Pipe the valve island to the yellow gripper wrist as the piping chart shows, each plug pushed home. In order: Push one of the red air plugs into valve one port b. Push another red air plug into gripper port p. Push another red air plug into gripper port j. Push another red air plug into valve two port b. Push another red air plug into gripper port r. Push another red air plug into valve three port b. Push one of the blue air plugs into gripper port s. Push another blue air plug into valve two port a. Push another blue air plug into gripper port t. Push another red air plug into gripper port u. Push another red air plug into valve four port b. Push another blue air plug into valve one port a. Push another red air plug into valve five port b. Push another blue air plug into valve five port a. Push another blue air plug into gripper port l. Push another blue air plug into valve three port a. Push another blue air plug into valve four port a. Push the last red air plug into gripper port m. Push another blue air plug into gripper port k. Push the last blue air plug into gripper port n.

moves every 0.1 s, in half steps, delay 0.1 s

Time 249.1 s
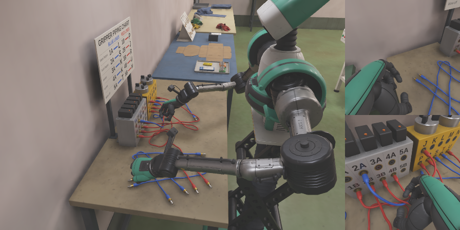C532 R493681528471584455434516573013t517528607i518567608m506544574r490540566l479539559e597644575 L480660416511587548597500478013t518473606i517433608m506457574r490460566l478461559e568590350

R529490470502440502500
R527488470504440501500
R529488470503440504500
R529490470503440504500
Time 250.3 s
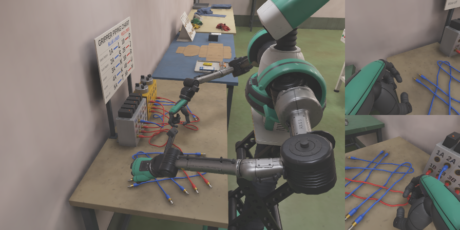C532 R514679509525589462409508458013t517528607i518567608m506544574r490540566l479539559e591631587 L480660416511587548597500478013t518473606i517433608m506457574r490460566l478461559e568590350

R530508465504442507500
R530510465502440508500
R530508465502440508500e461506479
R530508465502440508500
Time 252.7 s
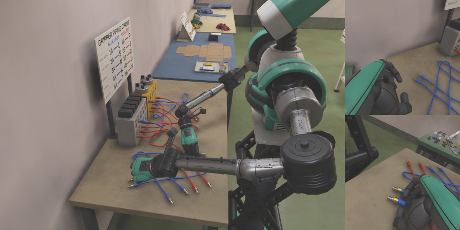C532 R533705490533593486501485401013t517528607i518567608m506544574r490540566l479539559e578643568 L480660416511587548597500478013t518473606i517433608m506457574r490460566l478461559e568590350

R499506516502500500500
R501500514508500498500
R500498508516500499500
R500496502520500500500
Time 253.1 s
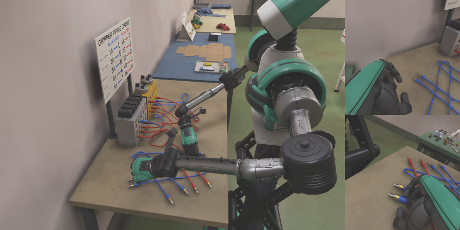C532 R533705493534594491500491400013t517528607i518567608m506544574r490540566l479539559e577642569 L480660416511587548597500478013t518473606i517433608m506457574r490460566l478461559e568590350

R500496498520500500500
R501496496
R500498498504500501500
hold
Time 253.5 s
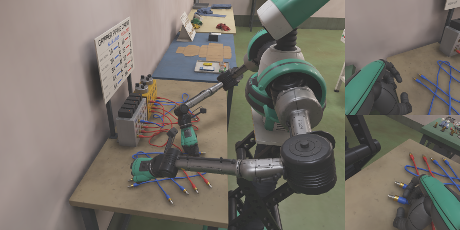C532 R533704493533594500500500400013t517528607i518567608m506544574r490540566l479539559e576641569 L480660416511587548597500478013t518473606i517433608m506457574r490460566l478461559e568590350

hold
R501502496500496498500
R500504490500492498500t500503500i500497500
R500506490500492500500t500505500i500495500
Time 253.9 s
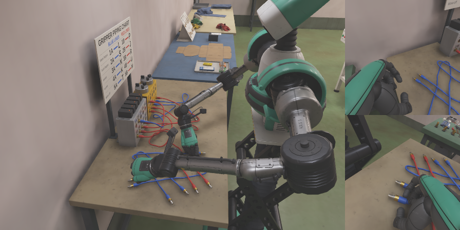C532 R533705492534594501504500400011t517529607i518565608m506544574r490540566l479539559e574642567 L480660416511587548597500478013t518473606i517433608m506457574r490460566l478461559e568590350

R501508496502494500500
R500506498i500495500
Ri500495500
R500500500t500501500i501495500
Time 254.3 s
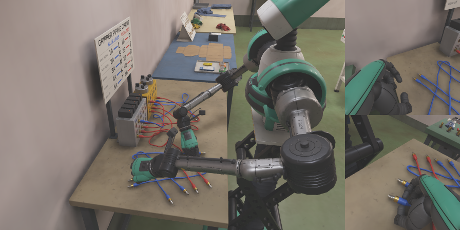C532 R533706491534594503506501400004t518533607i518560608m506544574r490540566l479539559e573642566 L480660416511587548597500478013t518473606i517433608m506457574r490460566l478461559e568590350

Rt500502500i500499500
Rt500506496i501494496m500500499r500501499l500500499
Rt502514492i503487491m500500497r500500497l501500497
Rt503519488i505481487
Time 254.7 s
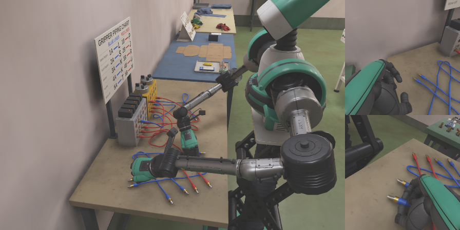C532 R533706491534594503506501400001t518535605i519557606m506544572r490540564l479539558e573642566 L480660416511587548597500478013t518473606i517433608m506457574r490460566l478461559e568590350

R500494500m500500497r500500497l501501497
R500486500t502519489i504481489m500500497r500500497l501500497
R500470500m500500497l500500498e496488513
R500454500m500500497r500500497l500500498e495484517
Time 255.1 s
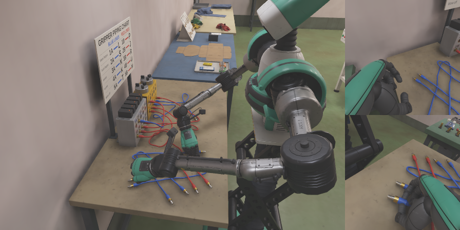C532 R533702491534594502506501400000t518535605i519557607m507544569r491540561l479539555e573641567 L480660416511587548597500478013t518473606i517433608m506457574r490460566l478461559e568590350

R500436500500502500500i504481487m500500497r500500497l500500498e496482521
R498426500498506500500
R491432504498516498500m500500497r499501498l500501498
R485448507499528496500
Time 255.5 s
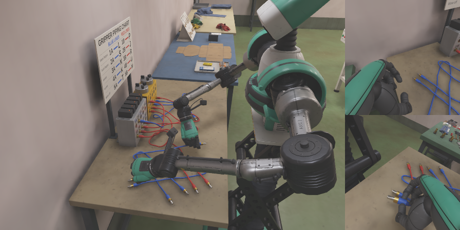C532 R531688492534594499497500400000t517536605i519557607m507544565r490540558l479540552e573637572 L480660416511587548597500478013t518473606i517433608m506457574r490460566l478461559e568590350

R478462511497540495500
R474472511497546495500t503519488m500501498r500501499l500501499
R472476514495550495500
R472478514495552495500
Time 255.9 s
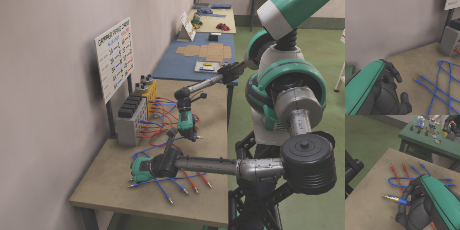C532 R525681494535592484463498407000t517536605i519557607m507545563r490541557l478541551e578636577 L480660416511587548597500478013t518473606i517433608m506457574r490460566l478461559e568590350

R472478512495552495500r500502499
R472476512495552497500
R472476512493552497500
R472478512493552497500
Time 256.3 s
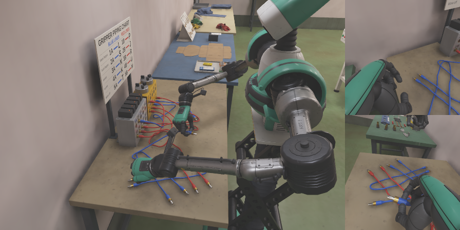C532 R520677495530591470434496425000t517536605i519557607m507545563r490543556l478541551e585634582 L480660416511587548597500478013t518473606i517433608m506457574r490460566l478461559e568590350

R474478511494552499500
R474476511494552499500
R474476511494552499500
R474478511494552499500
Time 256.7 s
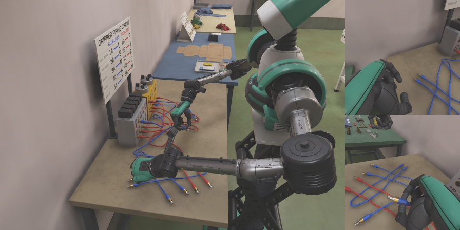C532 R513671497515588456409495459000t517536605i519557607m507545563r490543556l478541551e591634585 L480660416511587548597500478013t518473606i517433608m506457574r490460566l478461559e568590350

R474480511494550501500
R473480509494550501500
R473484509496552503500
R473488509498554502500
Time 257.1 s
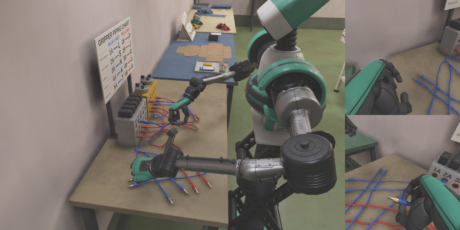C532 R507668499498587450401493491000t517536605i519557607m507545563r490543556l478541551e595638582 L480660416511587548597500478013t518473606i517433608m506457574r490460566l478461559e568590350

R473494509498552502500
R473500507500552502500
R473502507502554502500
R473500509502554502500
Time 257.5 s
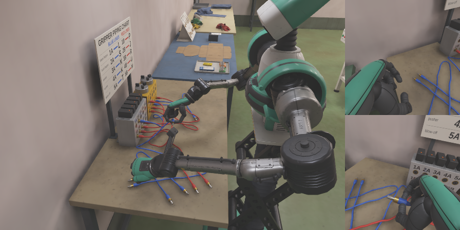C532 R500667501478586454405491529000t517536605i519557607m507545563r490543556l478541551e596647572 L480660416511587548597500478013t518473606i517433608m506457574r490460566l478461559e568590350

R473502509503552504500
R475502507503552504500t504518489l500501500
R475504505502552502500e474528430
R473502506504554499500e465520429
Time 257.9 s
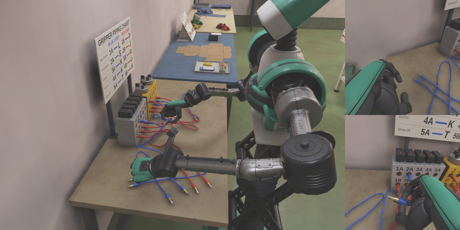C532 R494667504461586467423489562001t518536605i519557607m507545563r490543556l478542551e594655558 L480660416511587548597500478013t518473606i517433608m506457574r490460566l478461559e568590350

R471502508504554499500e461516426
R473502506504552501500
R473502506504552501500
R473500506502552500500
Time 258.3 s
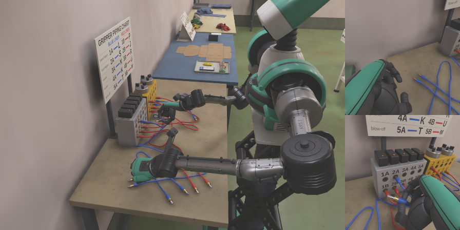C532 R487667506451586486452487587001t518536605i519557607m507545563r490543556l478542551e586657543 L480660416511587548597500478013t518473606i517433608m506457574r490460566l478461559e568590350

R471500506502552500500
R469502506504552499500e442480436
R461508508504552499500e429466449
R453514509502552500500e418454459
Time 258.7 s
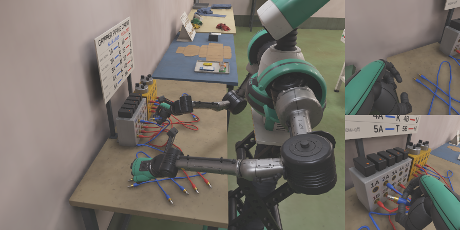C532 R480668509449586507488485598001t518536605i519557607m507545563r490543556l478542551e573653529 L480660416511587548598500478013t518473606i517433608m506457574r490460566l478461559e568590350

R449524510500548500500e418446466
R449532508500540500500e424440468
R459536508500530500500e442448473
R473536506500518498500e461462479
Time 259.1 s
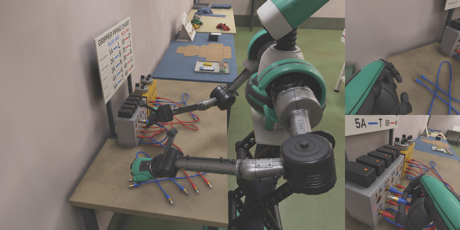C532 R469674511453585522518485597001t519536605i519557607m507545563r490543556l478542551e558641522 L480660416511587548598500478013t518473606i517433608m506457574r490460566l478461559e568590350

R487532505500510498500e478478490
R495522503e487486496
hold
R498502500498500500500
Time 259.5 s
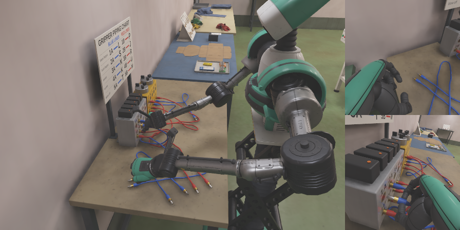C532 R467679512455586525523484596001t519535605i519557607m507545563r490543556l478542551e554637520 L480660416511587548598500478013t518473606i517433608m506457574r490460566l478461559e568590350

hold
hold
R498498498499498496500
R498498498498498492500e491490504
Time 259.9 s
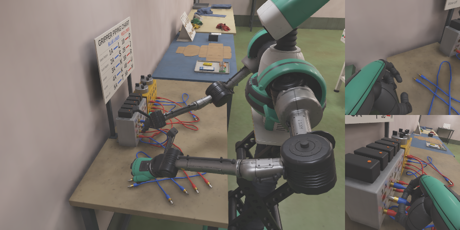C532 R467680512456586524522485596001t519535605i519557607m507545563r490543556l478542551e554637520 L480660416511587548597500478013t518473606i517433608m506457574r490460566l478461559e568590350

R494498499498498492500e486486503
R490500502499498494500e486484501
R486498501e485482499
R484498501500498502500e487484498
